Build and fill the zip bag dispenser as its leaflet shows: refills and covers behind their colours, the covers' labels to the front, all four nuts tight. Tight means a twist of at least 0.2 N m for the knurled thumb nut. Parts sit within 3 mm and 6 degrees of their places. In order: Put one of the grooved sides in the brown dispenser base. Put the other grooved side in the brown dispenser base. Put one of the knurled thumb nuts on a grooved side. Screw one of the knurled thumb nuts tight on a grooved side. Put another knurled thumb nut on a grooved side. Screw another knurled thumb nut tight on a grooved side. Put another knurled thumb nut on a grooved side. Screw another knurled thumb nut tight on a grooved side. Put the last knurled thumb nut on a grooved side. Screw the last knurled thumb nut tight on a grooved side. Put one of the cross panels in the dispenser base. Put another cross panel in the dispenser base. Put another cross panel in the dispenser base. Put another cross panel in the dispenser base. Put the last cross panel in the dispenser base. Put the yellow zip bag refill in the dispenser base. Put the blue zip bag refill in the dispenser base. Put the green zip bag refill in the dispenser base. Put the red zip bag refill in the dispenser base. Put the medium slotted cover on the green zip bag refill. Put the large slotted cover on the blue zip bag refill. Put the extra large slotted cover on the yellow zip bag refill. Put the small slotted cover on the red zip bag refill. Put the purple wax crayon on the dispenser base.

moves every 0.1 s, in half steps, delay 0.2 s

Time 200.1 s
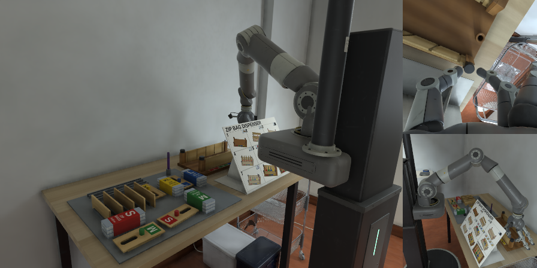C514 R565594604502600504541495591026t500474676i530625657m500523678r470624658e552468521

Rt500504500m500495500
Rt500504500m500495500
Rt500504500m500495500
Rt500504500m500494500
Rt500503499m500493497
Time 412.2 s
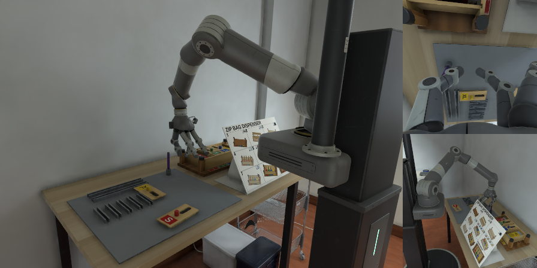C514 R478590526506600494570492429025t500475676i530625657m500523678r470625657e511474451

R422518399498498499500
R422522399
R429530407
R437536419
R457536445
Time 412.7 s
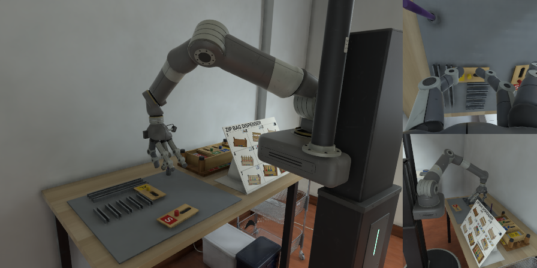C514 R457596498507600494570491430025t500475676i530625657m500523678r470625657e508482435

R478530472
R490518490
R497508495
hold
R502502501
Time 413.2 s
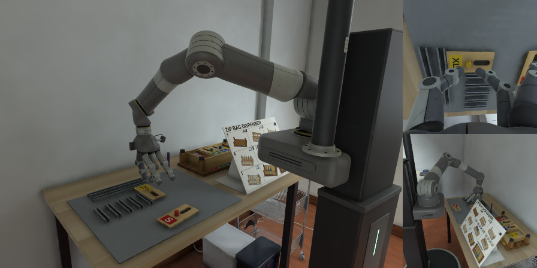C514 R450602489507600494571491430025t500475676i530625657m500523678r470625657e507488432

hold
hold
hold
R502518501
R500538503
R502546501
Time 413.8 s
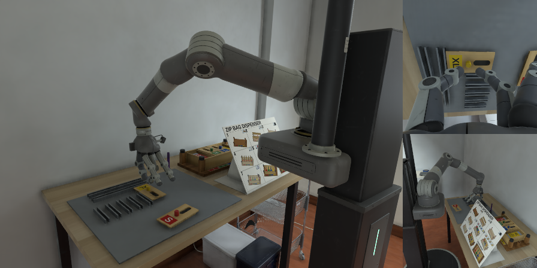C514 R450603490506600493571491430025t500475676i530625657m500523678r470625657e507488432

R502538501
R500520500
R500506500
R501506498500498500500
hold
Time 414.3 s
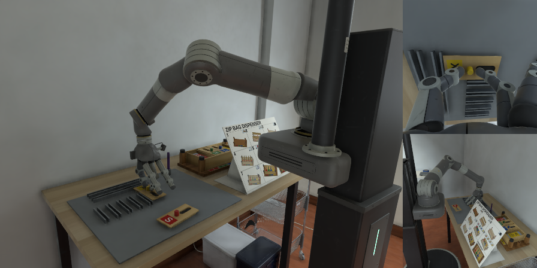C514 R450611490506600494571491430024t500476675i530625657m500523678r470625657e505493433

Rt500503501m500496500
Rt500504501m500495500
Rm500495500
Rt500505500m500499500
Rt500505500
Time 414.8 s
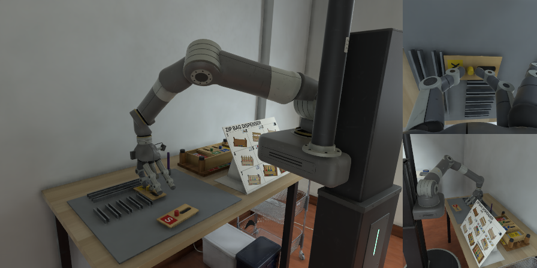C514 R450611490506600494571492430018t500478676i530625657m500520678r470625657e505493432

Rt500505500
Rt500505500
Rt500505500
Rt500502499m500493498r500499501
Rt500506497i500496503m500484494r500494505
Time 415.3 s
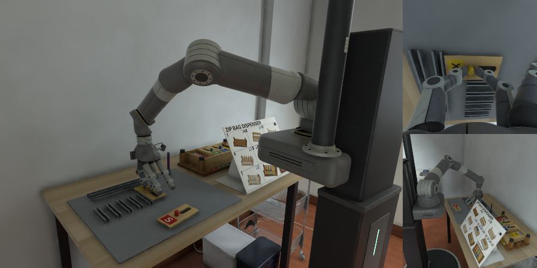C514 R450612490506600494571492430013t500484676i530625657m500521679r470625657e505493432

R501504498t500510495i500492507m500476490r500493506
Rt500511495i500493506m500476490r500492506
R500500500t500512495i500492506r500492506
R502482501498494499500i500492506r500492506
R507458508500486500500t500509496i500492506m500481492r500492505
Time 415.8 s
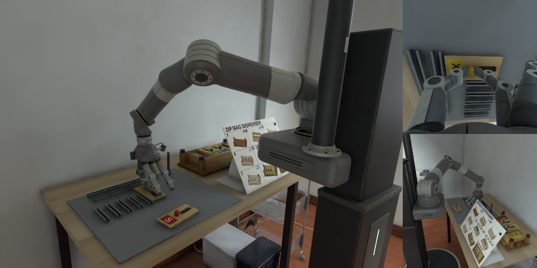C514 R450612490506600494571491430010t500486675i530618663m500519678r470617663e505493432

R522432528500470500500t500505498i500492505m500487496r500492505
R541420548501454498500t500507497m500485494r500492505
R556426571500442497500t500509497m500483494r500492505
R569440584498434499500t500511496i500495503m500481492r500492504
R574454593498432499500t500512495i500494503m500479491r500493503
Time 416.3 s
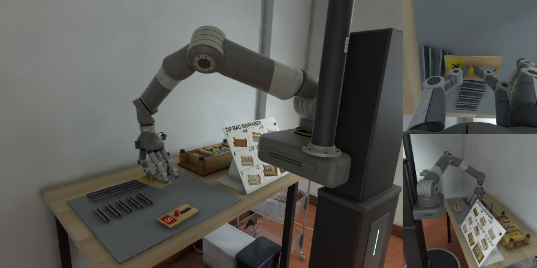C514 R456597497508600496588492453010t500485675i530605671m500518678r470604671e510478438

R576462594500428500500t500513495m500479491r500495502
R577470595501426498500i500496502r500496502
R579474597501424498500i500496502
R579478597500424497500
R582482596498422499500
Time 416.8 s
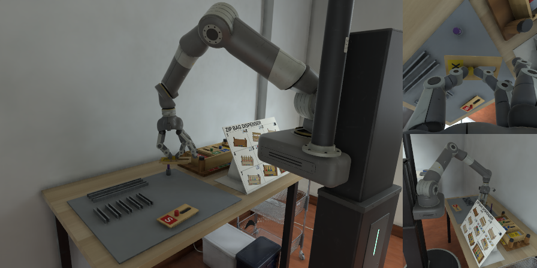C514 R477586523509600502598491519010t500485675i530599675m500518678r470595676e519461456

R582486596500420500500
R580488598500422500500
R580492598500422500500
R580496598500422500500
R582496599500422500500e554488579
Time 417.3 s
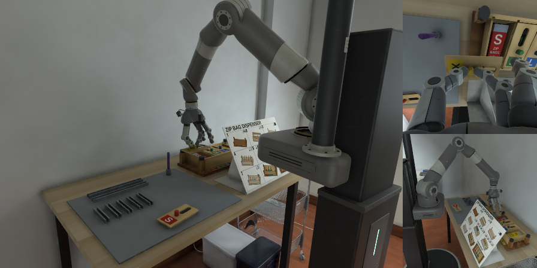C514 R499582550505600507558491581010t500485675i530596676m500518678r470594677e532452478

R582498599500424500500
R580504598502426501500
R582508599502428501500
R582510599500430500500
R579516597500434500500
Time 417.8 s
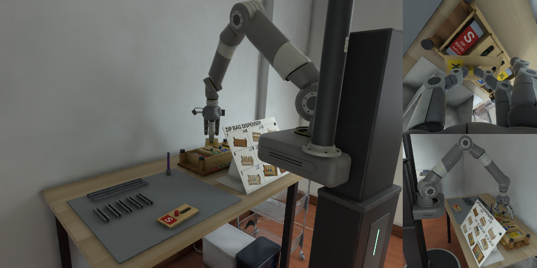C514 R521582577499600509489491599010t500485675i530596676m500518678r470594677e548451502

R574524590500440500500
R567530579502448501500
R544532553502464501500
R521528528502478501500
R507516511502488501500
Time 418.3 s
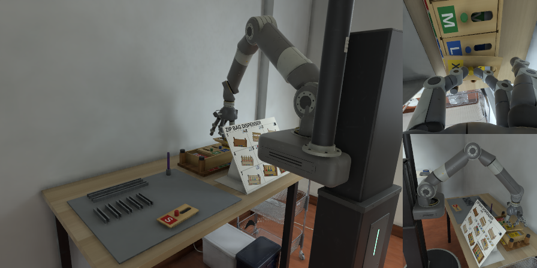C514 R541589602495600507437492577010t500485675i530596676m500518678r470594677e563461522

R505508504
Rt500510496i500499500m500482493
Rt500506498i500498500m500488496
Rt500505498m500490496
hold
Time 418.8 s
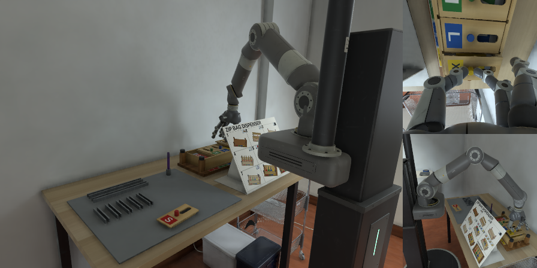C514 R542592604494600506432491572010t500485675i530595676m500518678r470594677e565462524

Rm500490496
R498500499
hold
hold
R500502497498498496500
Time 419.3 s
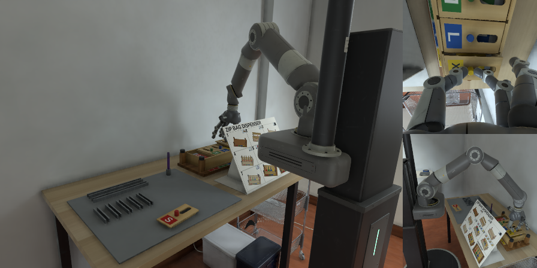C514 R542592604494600507432491572011t500484676i530594676m500518678r470594677e565462524

R498506496495498493500
R500510497497500495500
R503510500
R501512498
R498512499
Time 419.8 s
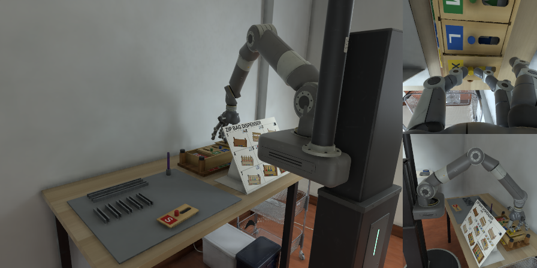C514 R542594603497600504431495572011t500484676i530594676m500518678r470594677e563464524

R500512500
R500508500
R500504500
R502502501
R502500501
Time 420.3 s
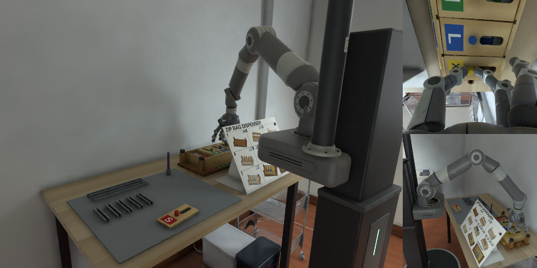C514 R542597603497600504431495572011t500484676i530594676m500518678r470594677e562466525

hold
hold
hold
hold
hold
R498498499
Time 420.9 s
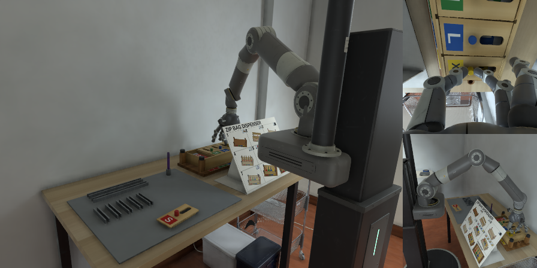C514 R542597603497600505431495572011t500484676i530594676m500518678r470594677e562466525

hold
hold
hold
Rt500503499m500495499
Rt500500499m500499500
Rt500498500m500501500
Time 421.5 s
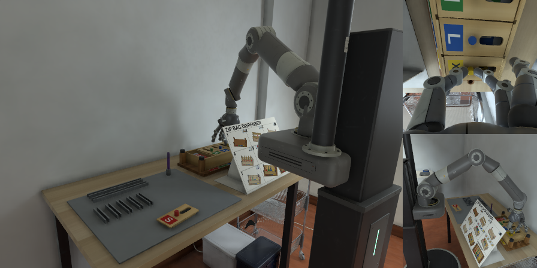C514 R542596603497600505431495572011t500484676i530594676m500518678r470594677e562466525

Rt500497500m500503500
Rt500496500m500504499
Rt500493500i500509496m500505500r500509496
Ri500516491m500502500r500519490
Ri500517491r500519489
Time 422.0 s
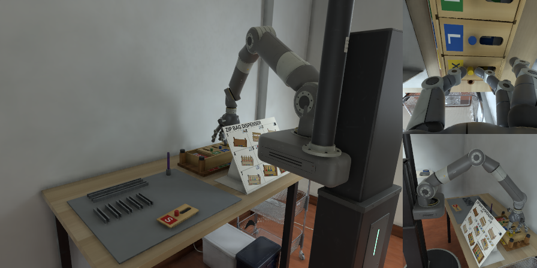C514 R542596603497600505431495572020t500479676i530596675m500523678r470596676e562466525

R498490496i500516490r500515490
R495470491500504500500i500513491r500511491
R481458467500510500500i500511492r500510492
R461460433500516500500i500507494
R444468404500522500500
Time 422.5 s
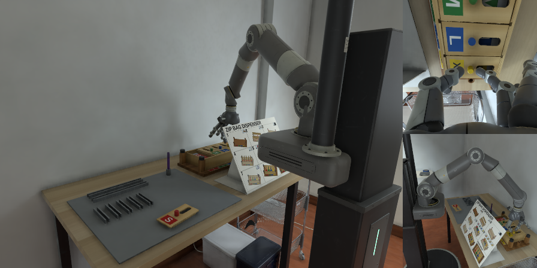C514 R540591600497600505434494575025t500475676i530621660m500523678r470621660e562461521

R440476390500526500500i500502498r500501499
R438484386498528499500i500505496
R438490386498530499500
R437494383500530500500i500502498r500502498e460470419
R440494383500530500500
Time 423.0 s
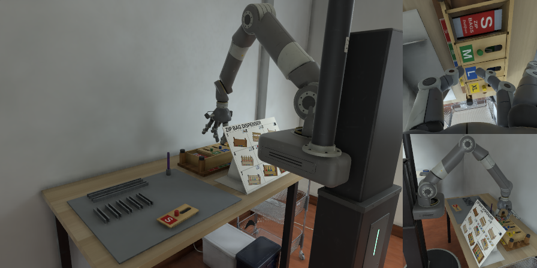C514 R524585571498600506455494589025t500475676i530624657m500523678r470623659e553448501

R442496384500532500500
R441500386500532500500
R442502384500532500500
R441502381500534500500
R444504378498534499500
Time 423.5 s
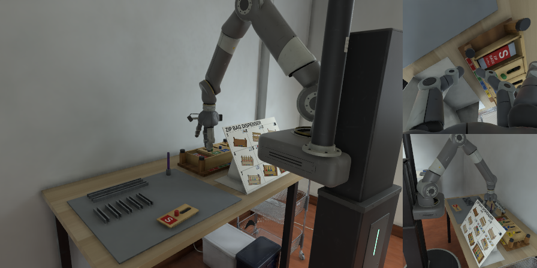C514 R508584539499600508484492598025t500475676i530624657m500523678r470623659e545442478

R447506381500534500500
R447508381500534500500
R451510379500534500500
R451512379500532500500
R454514378500532500500
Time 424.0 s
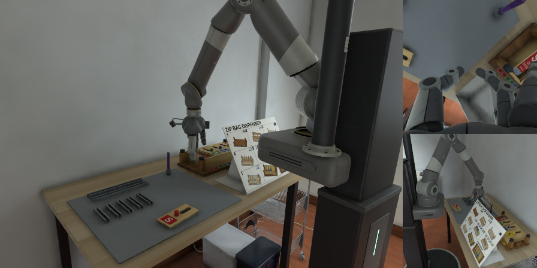C514 R493586505502600508517492598025t500475676i530624657m500523678r470623659e538442456

R458518377500532500500
R462520377500530500500
R469524375500530500500e489526414
R476530376500528500500
R488536380500526500500
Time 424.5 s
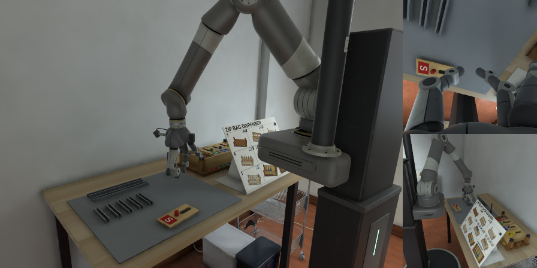C514 R483591471505600508546491589025t500475676i530624657m500523678r470623659e534447433

R504540390500524500500
R513538413499518502500
R518530445499512502500
R516518474499508502500
R510510490
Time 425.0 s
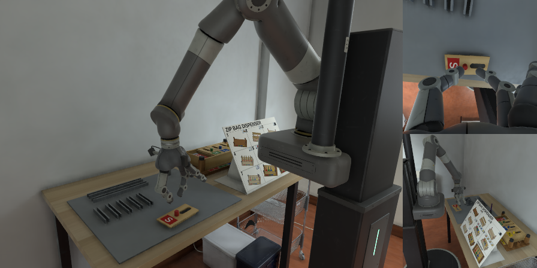C514 R484601445506600507562490578025t500475676i530624657m500523678r470623659e534454416

R505504497
R501502498
hold
hold
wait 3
R499518502
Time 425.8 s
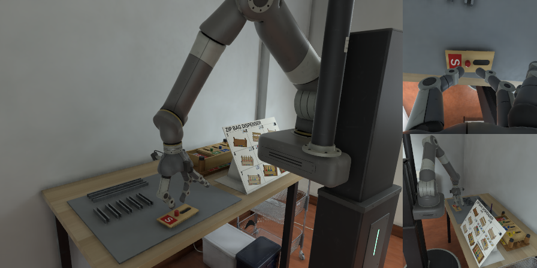C514 R485603444506600507563491577025t500475676i530624657m500523678r470623659e535454416

R497538500
R497544500
R500538500
R503520500500500500500
R501506498
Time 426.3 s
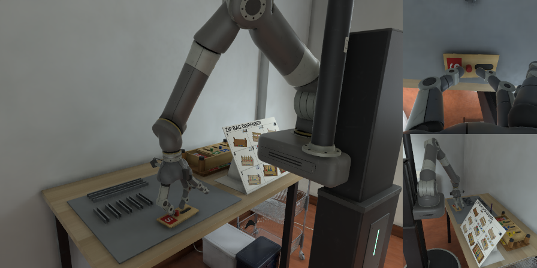C514 R484611444506600507563491577025t500475676i530624657m500523678r470623659e529460416

hold
Rt500498501
Rt500502501m500496500r500502498
Rt500503501m500495500
Rt500503501m500495500
Rt500504501m500495500
Rt500504501m500499500
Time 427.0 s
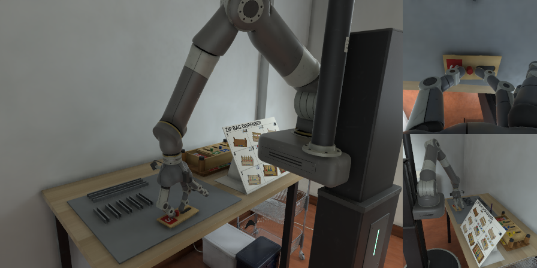C514 R484611444506600507563491577018t500478675i530624657m500520678r470622659e529460416

Rt500505500
Rt500506500
Rt500506500
Rt500502499m500493498r500502498
Rt500506497i500495504m500483494r500499501
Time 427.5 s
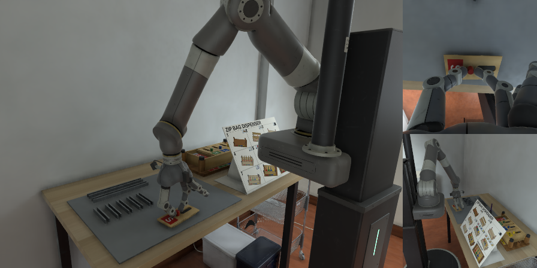C514 R484611444506600506563491577013t500484676i530624657m500520679r470622659e529460416

Rt500510495i500493506m500475490r500495504
Rt500512494i500492506m500475489r500492506
R501498498t500513495i500492506r500491507
R502478501501496498500i500492506r500492506
R501454511500490500500i500492505r500492505
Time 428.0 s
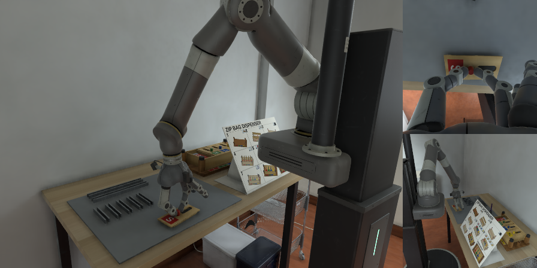C514 R484612444506600507563491577010t500485675i530616664m500518678r470615665e529460416

R507432542500480500500i500492505r500495503
R512422574500472500500i500492505m500477490r500496503
R517430601500466500500i500492505r500494503
R519446617501462498500i500492504r500496502
R519460626501460498500i500494503r500502499
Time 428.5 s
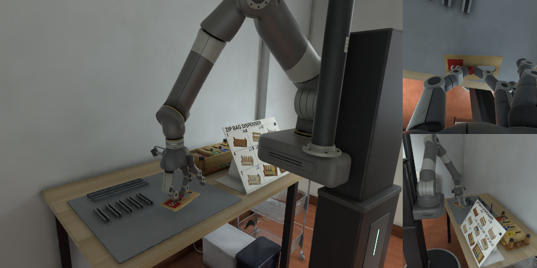C514 R486596455504600508549491587010t500484676i530604672m500518678r470607671e537447426

R521468627500458497500
R523472631501456498500i500496502
R521478630500456500500
R521482630500456500500
R522486633500454500500
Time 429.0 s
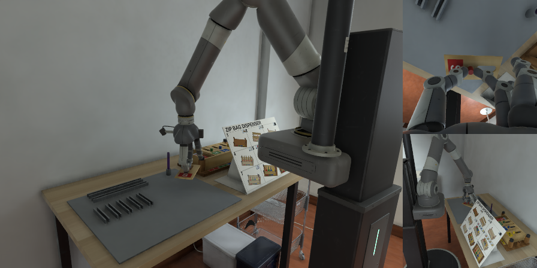C514 R492586490501600509510491599010t500484676i530596676m500518678r470606672e541440450

R522490633500454500500
R523492631500456500500
R523494631502458501500
R523498631502458501500
R522502633500458500500
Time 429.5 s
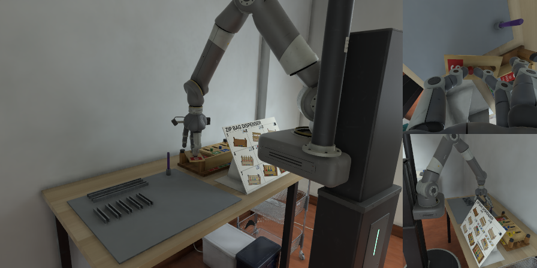C514 R497583526498600508468492594010t500485676i530595676m500518678r470606672e544441475

R520508632500460500500
R521516624502466501500
R520522609502472501500
R512528568502482501500
R504532527502492501500
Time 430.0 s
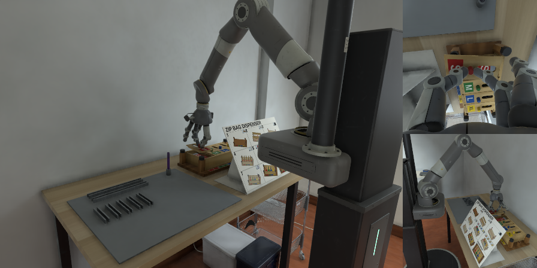C514 R503586562495600506436492577010t500485676i530595676m500518678r470606672e547451499

R499524504
R497512497
R498504499
R503500500
R501500498
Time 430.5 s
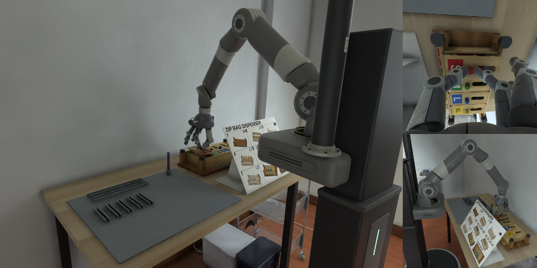C514 R504592568494600506432491572010t500484676i530595676m500518678r470606672e546454503

Re494502495
R498500499500498500500
hold
hold
hold
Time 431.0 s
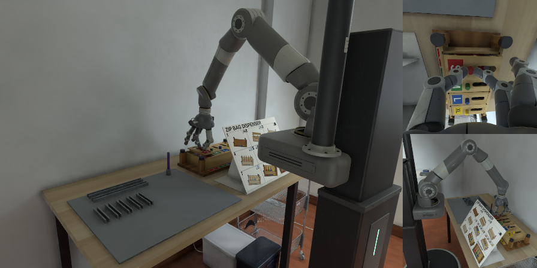C514 R504592568494600507431491572010t500484676i530595676m500518678r470606672e545455502

hold
R501502498498500499500
R504506498497500497500
R504510498
R503512500
R500512500
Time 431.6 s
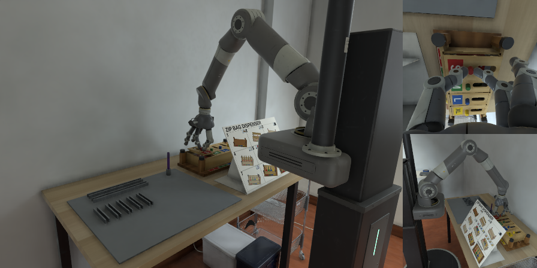C514 R504593567495600505431493572010t500484676i530595676m500518678r470606672e545455503

R500512500
R500510500
R502508501
R500504500
R500502500
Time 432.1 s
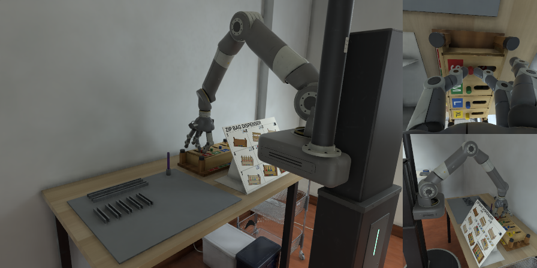C514 R505596567495600505431493572010t500484676i530595676m500518678r470606672e544457504

hold
hold
Rt500507498m500488496r500501499
Rt500501500m500499500r500501500
Rt500499500m500501500r500501500
Rt500497500m500502500
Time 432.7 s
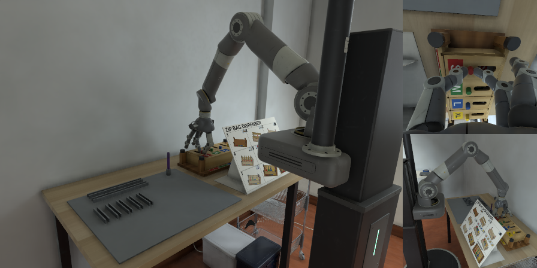C514 R505597568495600505431493572011t500484676i530595676m500518679r470605672e544457505

Rt500496499m500503499
Rt500493499i500509496m500504499r500505497
Rt500494500i500517491r500512491
Ri500521487m500501500r500509493
R500490497i500518487r500509493
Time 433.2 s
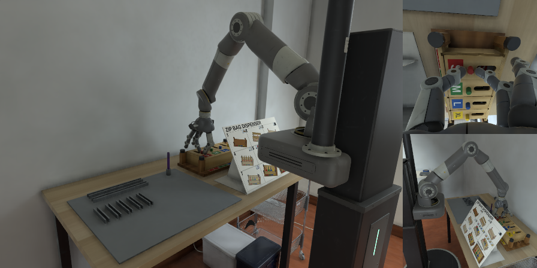C514 R505597568495600505431493572023t500477675i530604673m500523678r470611668e544457505

R498470496500506500500m500499500r500509492
R484450487498522499500i500508493r500508493
R459438472498542499500
R432442453498560499500i500503497r500503498
R415454440498574499500
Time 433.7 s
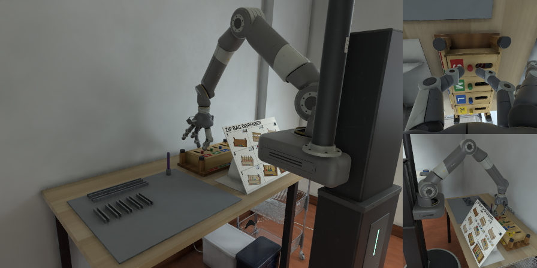C514 R501587564496600505444493583024t500476676i530623658m500523678r470623658e543453498

R407472433498580499500
R401484431498582499500
R403494432500578500500
R410502436500568500500
R430510449500552500500
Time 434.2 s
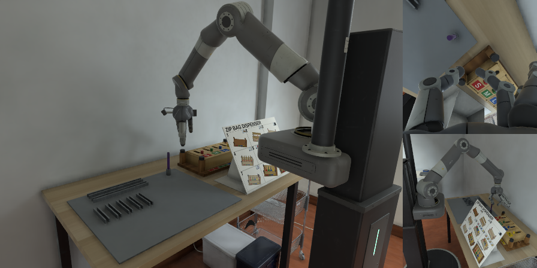C514 R476579547501600505515495599024t500476676i530624657m500523678r470625657e528457479

R454514468499532502500
R477512484499516502500
R492508494500508500500
R497504497
hold
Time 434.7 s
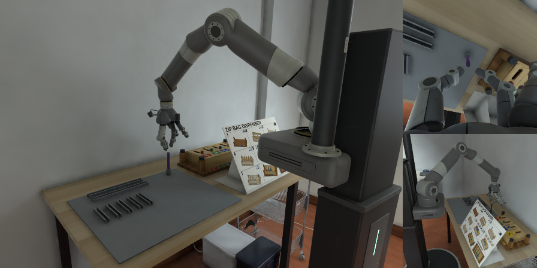C514 R464582538503600505543495590024t500476676i530624657m500523678r470625657e520463472

hold
hold
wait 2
R503518503499500502500
R504538501500500503500
R503546500
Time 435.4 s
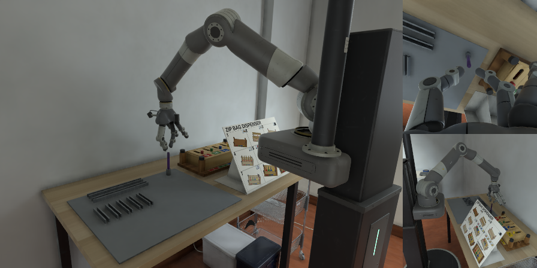C514 R464583538502600505543495590024t500476676i530624657m500523678r470625657e520464473

R501538498
R500522500
hold
hold
hold
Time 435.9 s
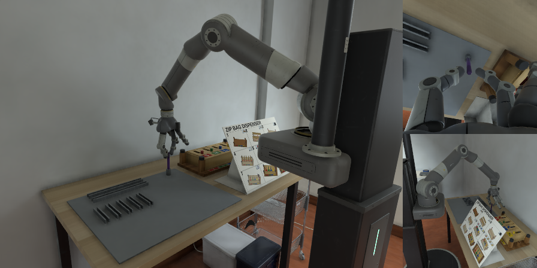C514 R464592538501600505543495590024t500476676i530624657m500523678r470625657e518467474

Rt500504500m500496500
Rt500505500m500495500
Rt500505500
Rt500505500m500495500
Rt500505500m500495500
Rt500505500m500495500
